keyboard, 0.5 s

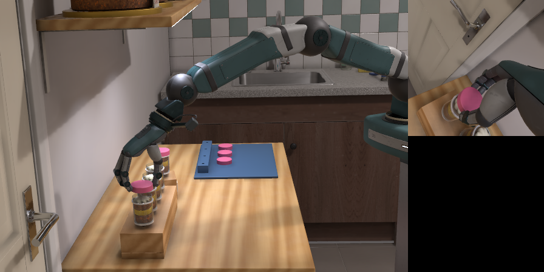R -161 470 1328, 0 100 0, -93 0 -36, 47, tips 15 16 124, 21 77 126, 4 78 125. Base. Camera 643, -1 26 96, 100 3 0

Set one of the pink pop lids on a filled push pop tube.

> f12 x15
